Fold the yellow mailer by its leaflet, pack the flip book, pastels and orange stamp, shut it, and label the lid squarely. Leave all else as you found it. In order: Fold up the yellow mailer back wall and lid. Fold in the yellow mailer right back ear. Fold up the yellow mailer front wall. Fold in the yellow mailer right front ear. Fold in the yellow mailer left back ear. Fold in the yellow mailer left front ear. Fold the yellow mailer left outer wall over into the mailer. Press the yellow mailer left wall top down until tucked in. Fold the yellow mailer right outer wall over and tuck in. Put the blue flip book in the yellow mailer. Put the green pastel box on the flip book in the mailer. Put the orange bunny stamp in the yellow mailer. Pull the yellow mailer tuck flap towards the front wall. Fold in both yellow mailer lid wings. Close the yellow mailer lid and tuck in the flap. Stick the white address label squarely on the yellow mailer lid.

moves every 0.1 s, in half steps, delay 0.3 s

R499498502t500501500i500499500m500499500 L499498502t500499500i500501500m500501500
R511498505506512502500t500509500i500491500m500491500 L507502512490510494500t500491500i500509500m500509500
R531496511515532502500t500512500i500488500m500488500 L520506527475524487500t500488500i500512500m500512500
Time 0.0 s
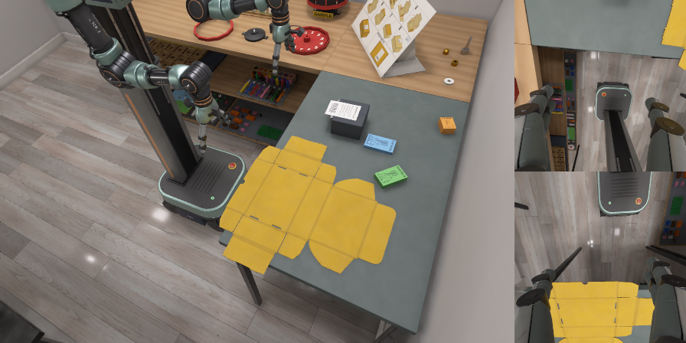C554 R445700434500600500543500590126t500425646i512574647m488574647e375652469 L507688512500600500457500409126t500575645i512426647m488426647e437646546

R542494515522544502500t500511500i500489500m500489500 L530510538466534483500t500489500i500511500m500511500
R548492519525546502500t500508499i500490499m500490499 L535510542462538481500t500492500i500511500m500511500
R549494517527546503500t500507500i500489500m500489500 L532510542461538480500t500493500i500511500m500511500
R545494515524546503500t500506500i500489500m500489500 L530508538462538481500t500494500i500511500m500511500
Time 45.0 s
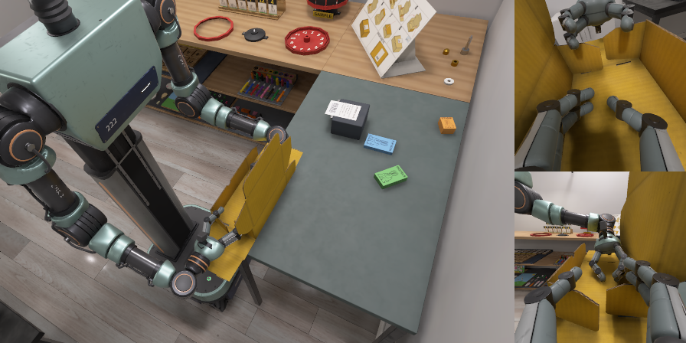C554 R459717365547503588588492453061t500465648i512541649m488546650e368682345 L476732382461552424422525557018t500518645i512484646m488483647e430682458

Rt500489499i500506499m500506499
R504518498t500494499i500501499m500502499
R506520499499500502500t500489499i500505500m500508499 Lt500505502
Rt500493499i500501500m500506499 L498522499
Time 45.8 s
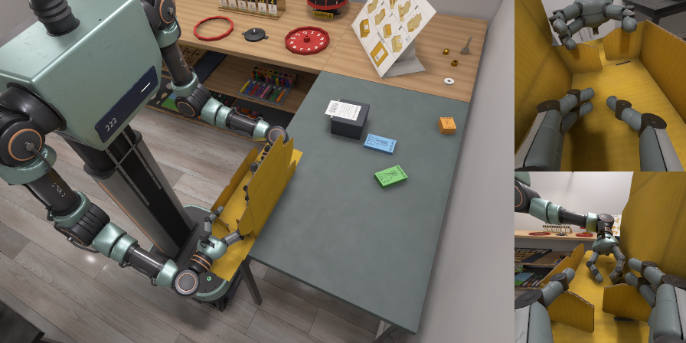C554 R461717365547503588588491453076t500454646i512548647m488545647e370682345 L476732382461552424422525557018t500518645i512484646m488482647e430682458

L523452583501494506500t500496499m500510497
L525456587501494506500m500509497
L532462584501494506500
R494526498 L544468580500492507500
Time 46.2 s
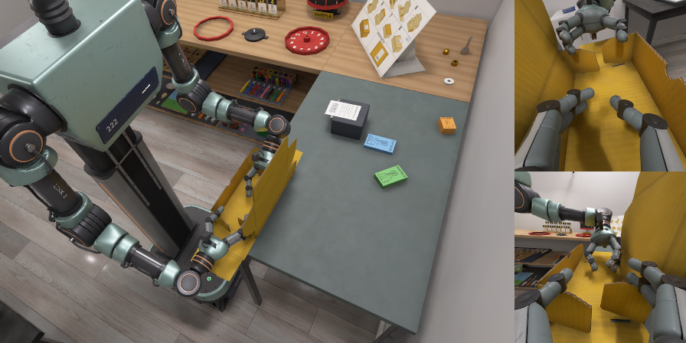C554 R462717365547503588588490453079t500451645i512547647m488546647e371682345 L478725390461553425421522557027t500522647i512484646m488474650e430682467

L556476569500494507500
L567482559502494508500
L580490546502494508500
Rt500497500 L591496539502494508500
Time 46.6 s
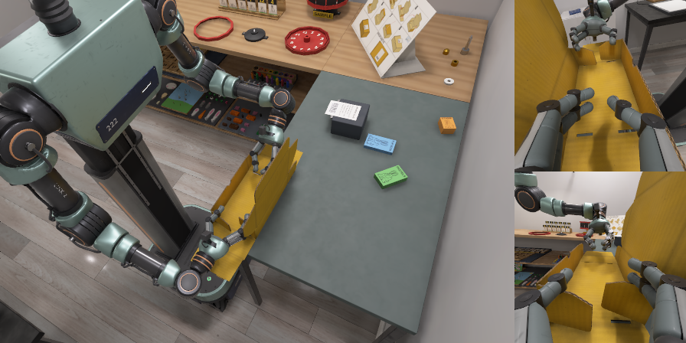C554 R462717365547503588588489453080t500451645i512547647m488548647e371682345 L485716409463552423417518553019t500519646i512484646m488483647e435676487

Rm500503499 L597502531502494508500
Rm500502499 L598508525502494508500
L587522506504492509500
L577536483505490510500
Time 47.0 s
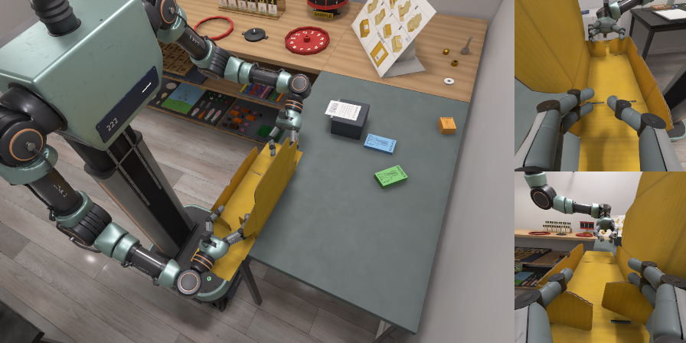C554 R462717365547503588588490453079t500451645i512547647m488548647e371682345 L501713421463551422414512549018t500519646i512484646m488483647e449671492

L561548461506488509500
Rm500502500 L550556449507486507500
L534548455506488506500
L515524476
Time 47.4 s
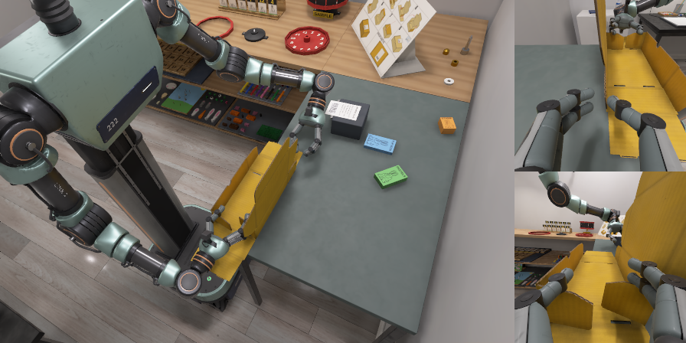C554 R463717365547503588588489453079t500452646i512547647m488548646e371682345 L520717423464549421410505544018t500519646i512484646m488483647e466667480

hold
Rt500496499m500503500
hold
hold
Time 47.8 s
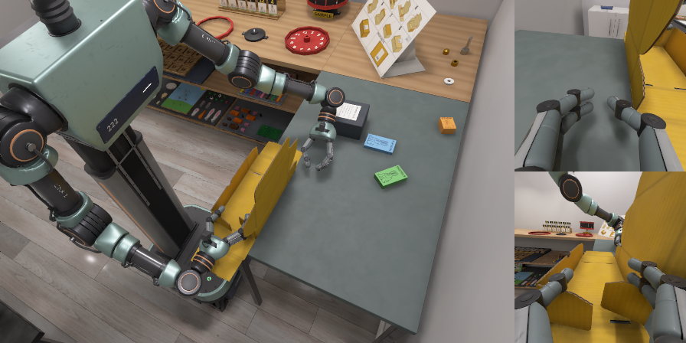C554 R463717365547503588588489453078t500452646i512547647m488547646e371682345 L528726415467550420407500538018t500519646i512484646m488483647e476663468

hold
L502502497
Rt500495500m500503500
hold
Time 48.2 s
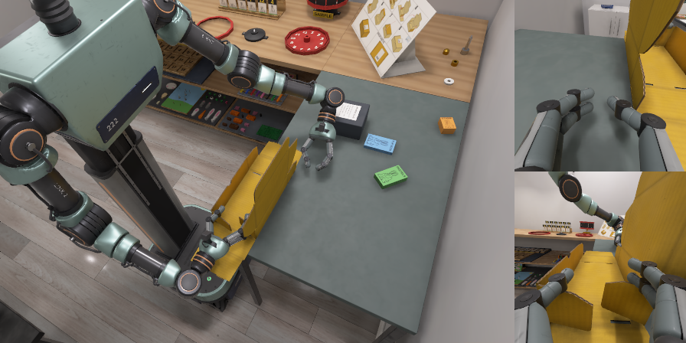C554 R463717365547503588588489453078t500452645i512547647m488547646e371682345 L528726415468550420407500537018t500519646i512484646m488483647e475664468

hold
L475506479
L448508467496502502500
L433506486492504505500
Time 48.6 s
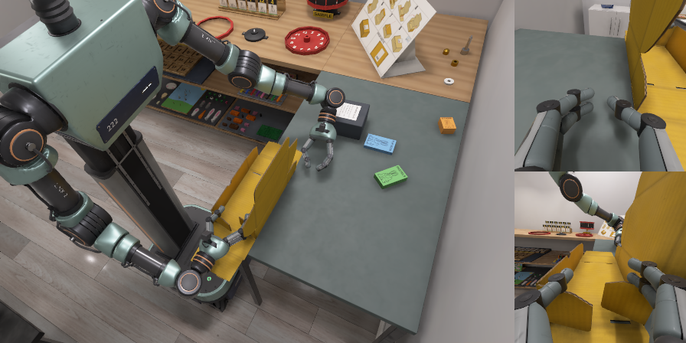C554 R463717365547503588588489453078t500452645i512547647m488547647e371682345 L528726415468550420407500537018t500519646i512484646m488483647e476663467

L431502511490504505500t500503499i500496500m500496500
L435502508484504506500t500512499i500489500m500490500
Rm500503500 L441504493480502509500t500506500i500496500m500497500
L449504477481492507500t500511500i500493500m500493500
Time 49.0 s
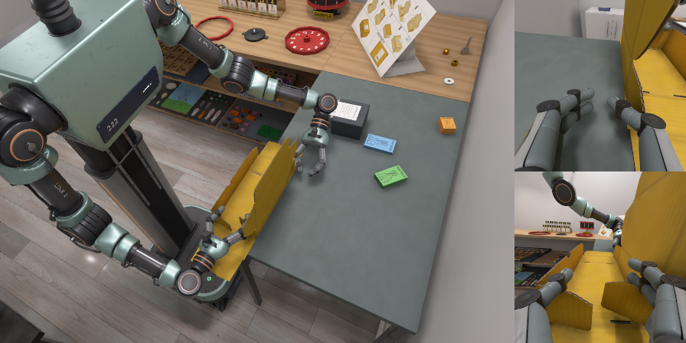C554 R463717365547503588588489453079t500452645i512547647m488547647e371682345 L519727411466548419408500539018t500518646i512484646m488483647e467669470

L452504467484480506500t500507500i500498500m500498500
L464500467491478504500t500507500
Rt500496500 L478498472496482502500t500499501i500502500m500502500
L487498475499486502500t500496500i500504499m500504499
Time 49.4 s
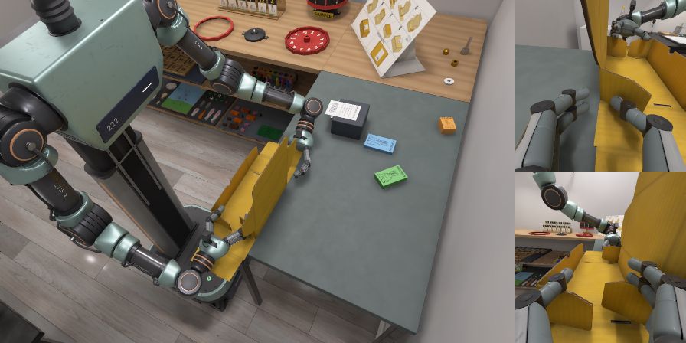C554 R463717365547503588588490453078t500452645i512547647m488546647e371682345 L506728410464535414408500538031t500525645i512477646m488477647e457674474

L493500481500490500500t500488498i500508498m500509498
L496500483500492500500t500482494i500513496m500514496
L498502485500494500500t500485495m500512497
Rm500504500 L499502487t500488496i500511497m500512496
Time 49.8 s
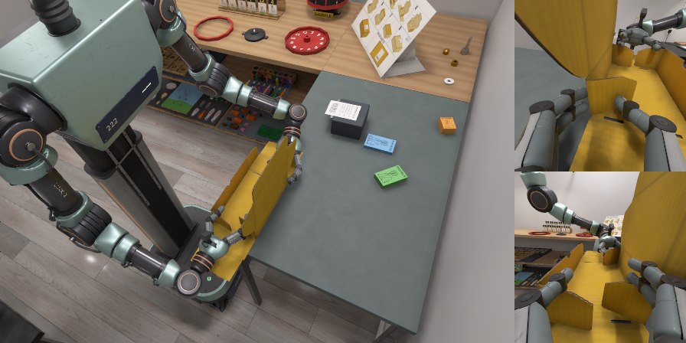C554 R462717365547503588588490453078t500452646i512547647m488546647e371682345 L501728404476531408403500525035t500528645i512476646m488476647e445677477

Rm500505499 L498502489i500510497m500512496
Rm500506499 L499500490t500493497i500511496m500512495
L499500490502500501500
Rm500507499 L498500492t500490496i500513496m500514495
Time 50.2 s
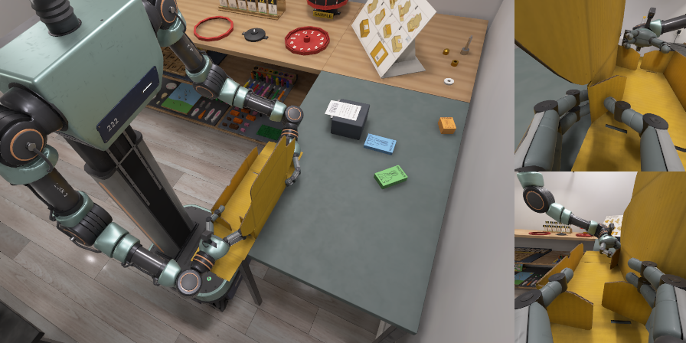C554 R463717365547503588588490453077t500452646i512547647m488545647e371682345 L501728401480531407402500521012t500513641i512485644m488484645e442678477

Rm500508499 L498500492t500491497i500511497m500513496
Rt500496499 L499500490t500492498
Rm500508499 L498500489t500493498i500508498m500509498
L498500489t500498499i500503499m500503499
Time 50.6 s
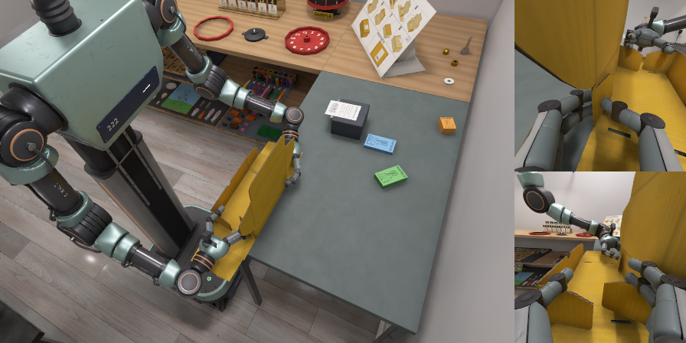C554 R463717365547503588588490453077t500452646i512547647m488545647e371682345 L501728400481531407402500520002t500508639i512490642m488489642e443678475

Lt500501499i500499499m500499499
Lt500503499i500498499m500498499
Rt500495500 Lt500504500i500497499m500497499
Lt500505501i500497500m500496500
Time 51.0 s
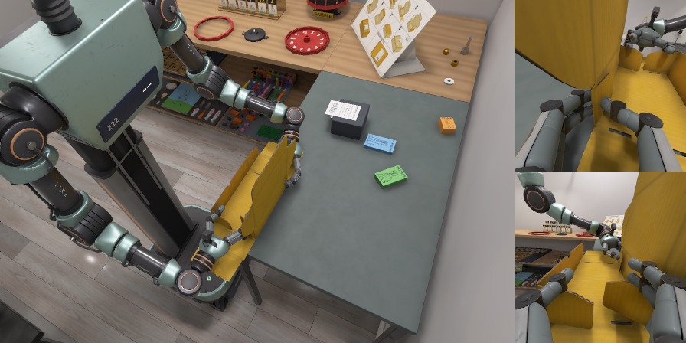C554 R463717366547503588588490453078t500453645i512547647m488548646e371682345 L502728400481531407402500520001t500508640i512490644m488490644e443678475

Rm500504500 Lt500511504i500491502m500491502
Rm500503500 Lt500515505i500489503m500491503
Rm500502500 Lt500516506i500491503m500492503
Rm500501500 Lt500514504m500495502
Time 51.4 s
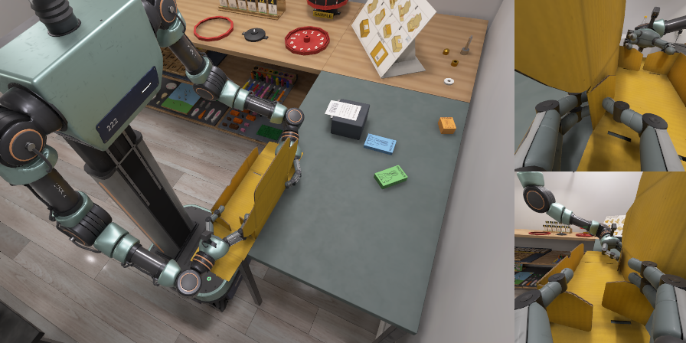C554 R463717365547503588588489453079t500452645i512547647m488549646e371682345 L501728399480531407402500521009t500512640i512486643m488486643e443678474

Rm500500499 Lt500514502i500494501m500493501
Rt500501500i500498500m500499500 L501500503t500510501
Rt500506500i500495500m500495500 L501500510t500508500i500494500m500494500
L503500518500502500500t500505499i500495500m500496500
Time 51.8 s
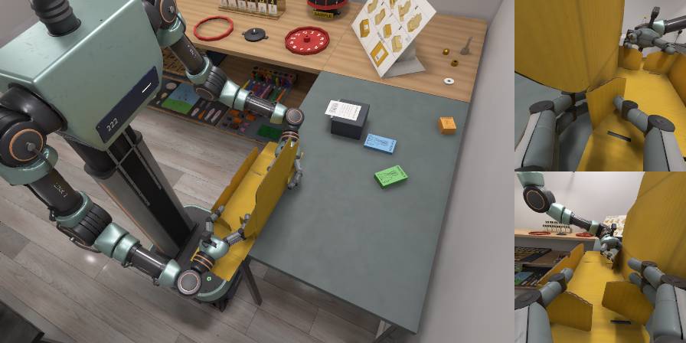C554 R463717365547503588588489453080t500452645i512547647m488550647e371682345 L501728399480531407402500521036t500529646i512477646m488477646e443678474

Rt500502500i500498500 L508500529500506500500t500499499i500501500m500501500
Rt500498500 L524502544501518498500t500490499i500502500
Ri500502500 L535502556502528497500t500496499i500502500m500502500
Rt500496500m500502500 L526500567501526484500t500491498i500504499m500504499
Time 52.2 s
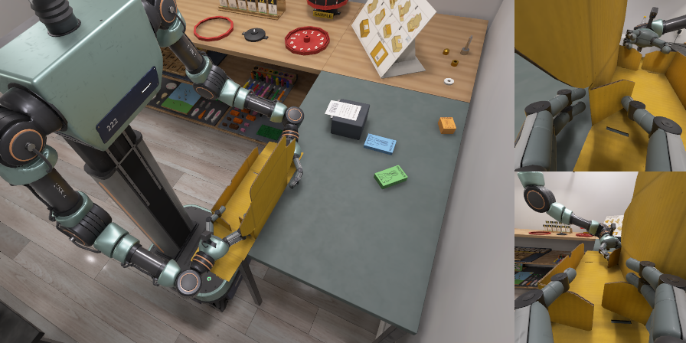C554 R462717365547503588588489453070t500457645i512544647m488544646e371682345 L501728401480531407402500521053t500540647i512471646m488470647e443678476

Ri500502500m500503500 L504502571498520470500t500498500i500496500m500496500
Rt500497500m500504500 L479498577494512465500
Ri500501500 L467490578490506467500
Rt500497500i500501500 L454476575490500482500
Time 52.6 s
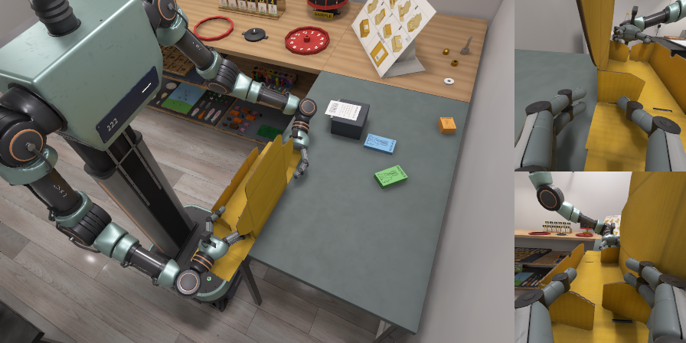C554 R462717365547503588588490453070t500456646i512544647m488542647e370682346 L506728413467533412407505537044t500534645i512472646m488473646e455674477

Rm500504500 L448460571494496498500
L444450569495494511500
Ri500501500 L445446564496494517500
L444448562497494519500
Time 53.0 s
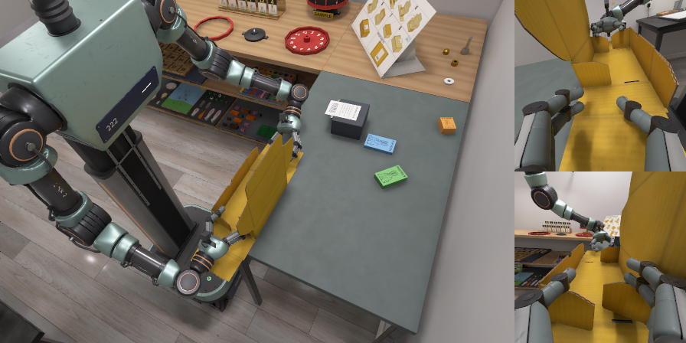C554 R462717365547503588588490453071t500456646i512545647m488542647e370682345 L499725430470535411413527540047t500532646i512469646m488469646e446671493

L444456554497492519500
L445474538498492518500
L446496518500494514500
L447524494503494514500
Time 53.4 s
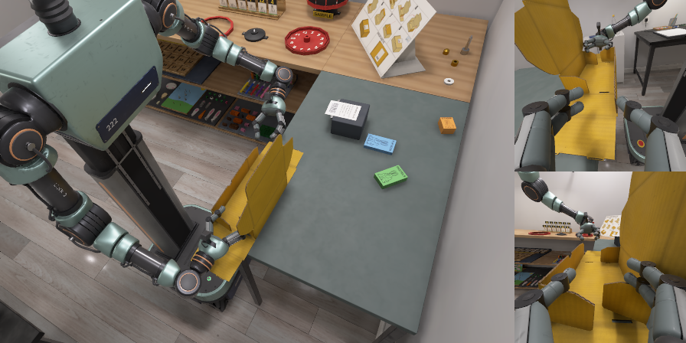C554 R462717365547503588588490453072t500456646i512546647m488543647e370682345 L486714444471531409409519536047t500532646i512468646m488468646e437658515

L450540478505494510500
L471528479503498507500
hold
L502502497502500501500
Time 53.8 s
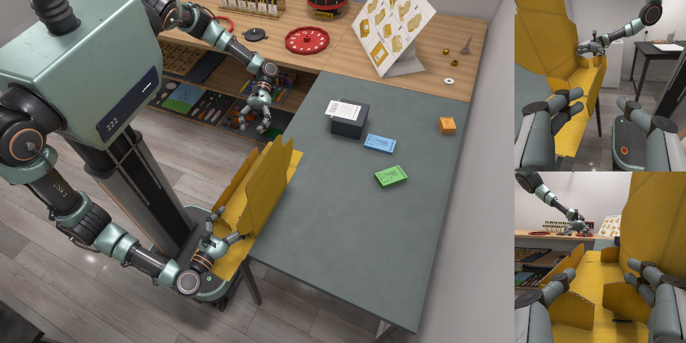C554 R462717365547503588588490453072t500456646i512546647m488543647e370682345 L474713449472528408405508531047t500532646i512468646m488468646e430649523

hold
hold
hold
hold
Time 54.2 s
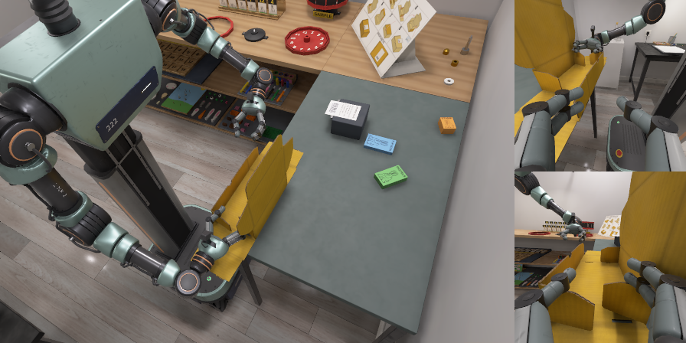C554 R462717365547503588588490453072t500456646i512546647m488543647e370682345 L470717447473528408405505530047t500532646i512468646m488468646e427652521

L504500498
hold
L504500498
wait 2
L480532475504498505500
L464562453507496507500
L483554444506498506500
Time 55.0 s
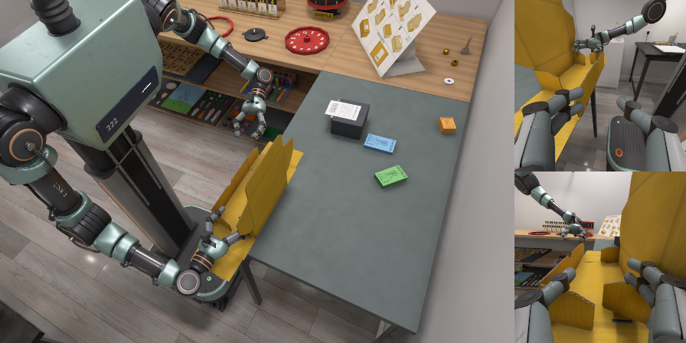C554 R462717365547503588588490453072t500456646i512546647m488543647e370682345 L470717447473528408405505530047t500532646i512468646m488468646e427652521

L518532450505502503500
L547516449503508502500
L555506447502514501500
L541500436502520501500t500496499i500502500m500503500
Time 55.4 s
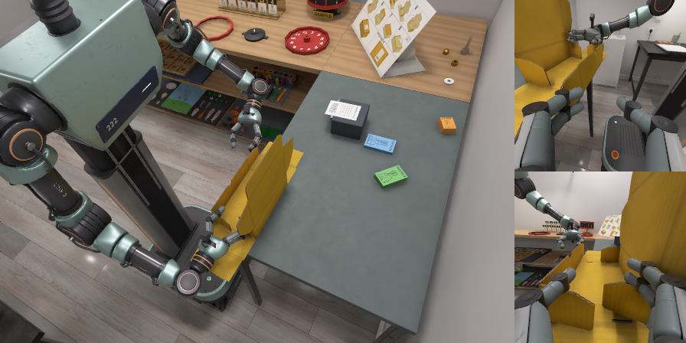C554 R462717365547503588588490453072t500456646i512546647m488543647e370682345 L466726440473530408404501528047t500532646i512468646m488468646e422661513

L522498429501524498500t500492498i500504499m500506499
L502498435501520498500t500488497i500507499m500509498
L488498445500512500500t500487497i500507499m500511498
L483500463t500487497i500508499m500511498
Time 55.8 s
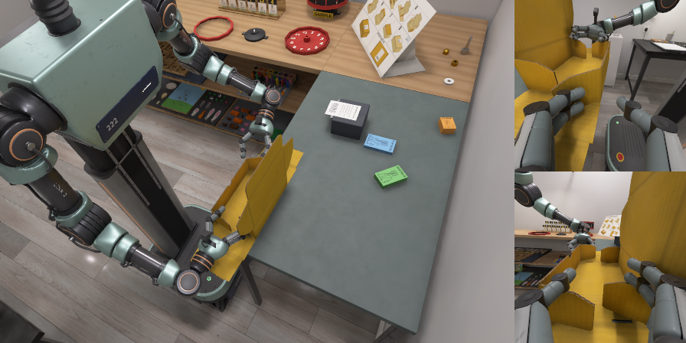C554 R462717365547503588588490453072t500456646i512546647m488543647e370682345 L475728428464531412407500538045t500532645i512471646m488469646e430671499

L488500474t500490498m500506499
L490500482t500491498i500506499m500505499
L492500483t500489497i500509498m500508499
L491500487t500488496i500509498m500508498
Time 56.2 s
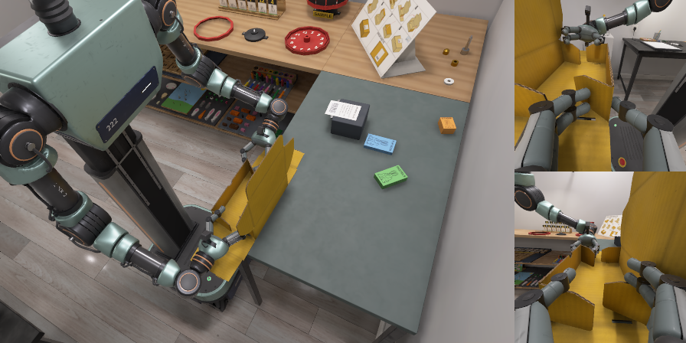C554 R462717365547503588588490453072t500456646i512546647m488543647e370682345 L473728417456531416412500547024t500521643i512479644m488480644e431676489

L494500491t500488496i500508498m500508498
L496500495t500489496i500508498m500507498
L497498498500500500500t500490497i500508498m500507498
L494498498t500490497i500508498m500507498
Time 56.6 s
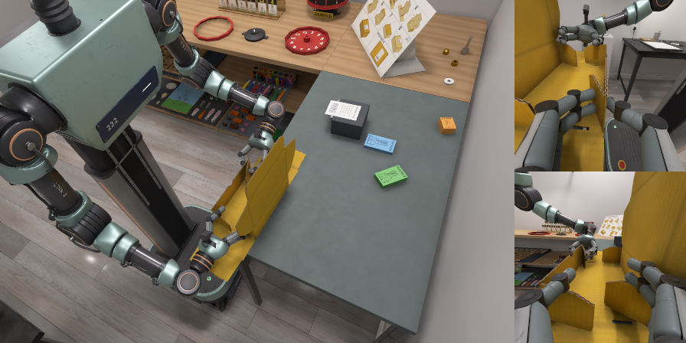C554 R462717365548503588588490453072t500456646i512546647m488544647e370682345 L470728415455531416412500547009t500513641i512487643m488488643e429676488

L494500498t500490496i500510497m500509497
L494500498t500489496i500512496m500511496
L491500499t500491497i500510497m500509497
Lt500497499i500503499m500503499
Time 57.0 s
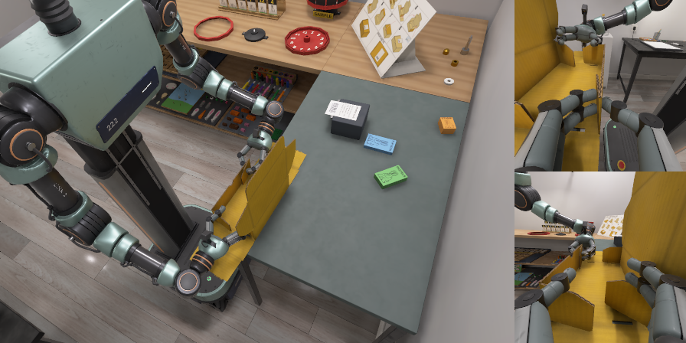C554 R462717365548503588588490453073t500456646i512546647m488544647e370682346 L469728415455531416412500547002t500509641i512489643m488490643e428676488

Lt500501500i500499500m500499500
Lt500502500i500498500m500498500
Lt500503500i500497500m500497500
Lt500504500i500496500m500496500
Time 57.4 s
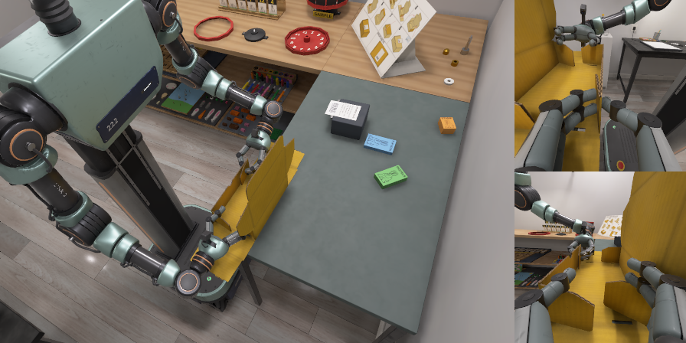C554 R462717365547503588588490453073t500456646i512546647m488544647e370682345 L468728416456531416412500547002t500509642i512489644m488490644e427676489

Lt500511502i500490501m500489501
Lt500512503i500488502m500487502
Lt500510503i500488502m500490502
Lt500506502i500490502m500496502
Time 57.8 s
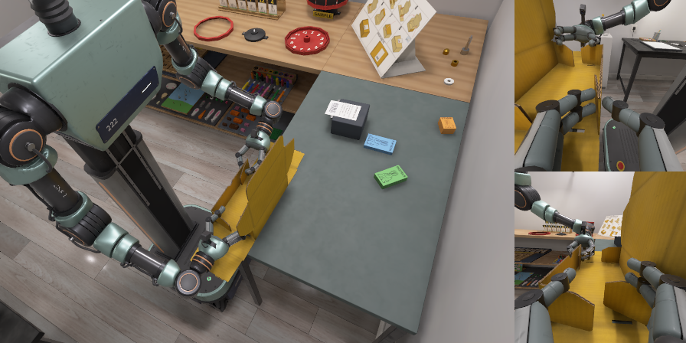C554 R462717365547503588588490453073t500456646i512546647m488544647e370682345 L468728415456531416412500547009t500512642i512485644m488486644e427676489

Lt500507501i500490501m500496501
L506500499t500507500i500491500m500496500
L510500499t500506500i500498500m500496500
L518500505t500507500i500499500m500491500
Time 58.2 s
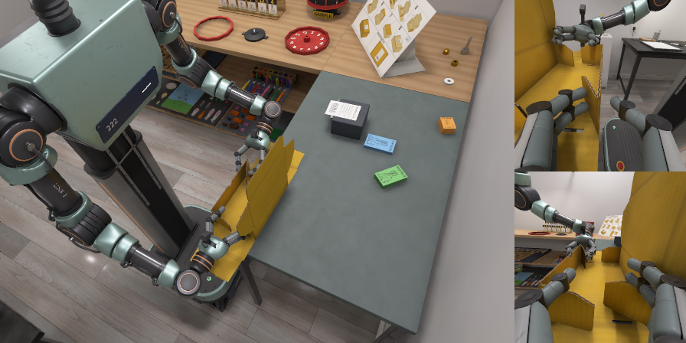C554 R462717365547503588588490453073t500456646i512546647m488544647e370682345 L468728415456531416412500547034t500524645i512471647m488475646e427676489

L526500514t500503500i500504500m500494500
L533500540500494500500m500498500
L538500567499490497500t500496500i500504500m500505500
L530498572499492483500t500489500i500511500m500512500
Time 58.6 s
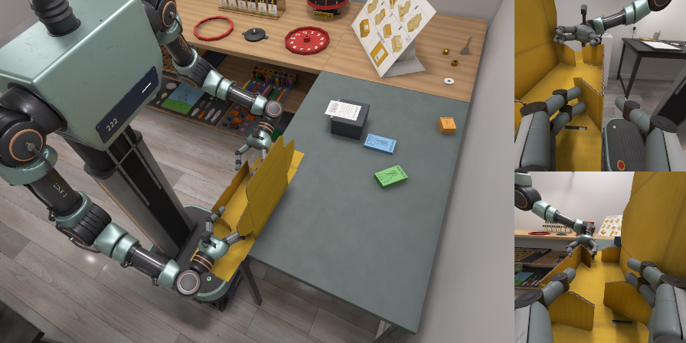C554 R462717365547503588588490453073t500456646i512546647m488544647e370682345 L470728416456531416412500547047t500531645i512465647m488470646e428676489

L519496560497496465500t500493500i500508500m500508500
L510494547495500452500t500494499i500507499m500504499
L507494540494504446500t500498500i500503500m500502500
L506494539493506444500t500494499i500505499m500504499
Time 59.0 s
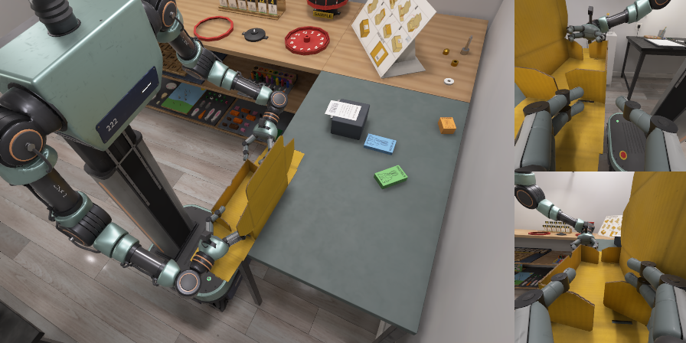C554 R462717365547503588588490453072t500456646i512546647m488544647e370682345 L477728428461533414410505542042t500529645i512470647m488471647e432671498

L507494538493504444500t500487496i500510497m500510498
L507494540493504444500t500499500i500501500m500500501
L507494540493504444500t500495499i500505499m500504499
L507496538495504445500t500506502i500497501m500498501
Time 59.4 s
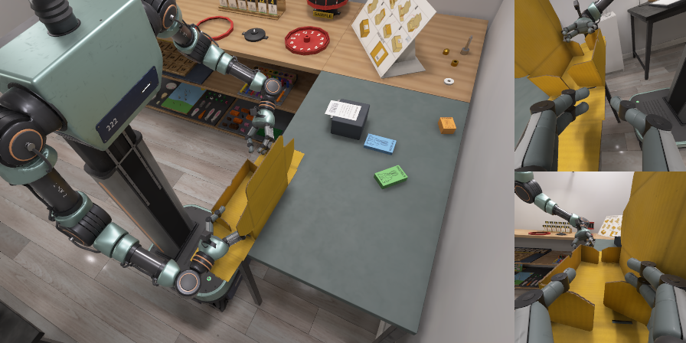C554 R462717365547503588588490453072t500456646i512546647m488544647e371682345 L478727438474542413419540543029t500523645i512477647m488476646e429662511

L507496538493504444500i500498501
L506496539493506444500t500505502
L507496540493506444500
L508496539493504444500
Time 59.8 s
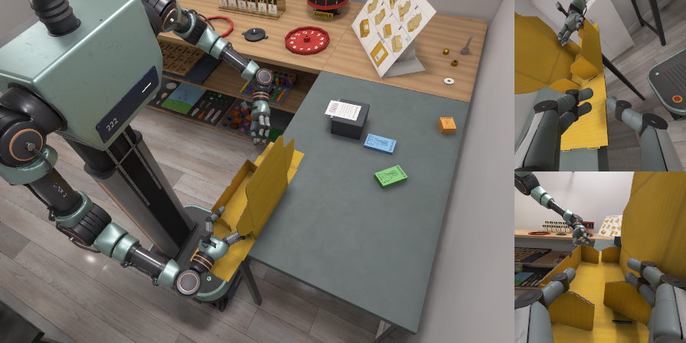C554 R462717365547503588588490453072t500456646i512546647m488544647e371682345 L480725447490546412445571543019t500517644i512482645m488481645e427651522

L506496535494504446500
L505498522498502466500
hold
L501500498499500497500
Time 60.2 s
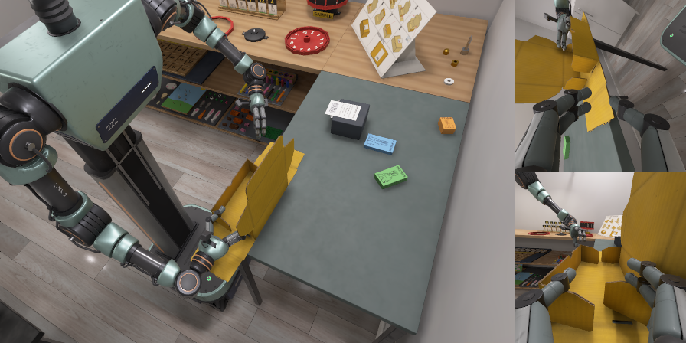C554 R462717365547503588588490453072t500456646i512546647m488544647e371682345 L481724456506543410480589541025t500522646i512480646m488480646e426643527

hold
hold
R499524502 L509524494502502501500
R503524507t500496500i500501500m500503500 L515546488
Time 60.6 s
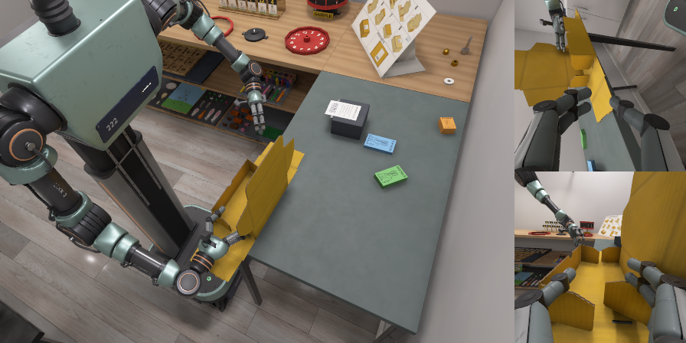C554 R462717365547503588588490453072t500456646i512546647m488544647e371682345 L482724459512540409495591540026t500522646i512480647m488480646e425641528

R505522508t500495500i500502500m500504500 L519550481500502500500
R506522509501502506500i500503500m500504500 L520540477
R508524510t500495500i500502500 L522522469
R505524510502502504500t500495500 L524508463502502501500
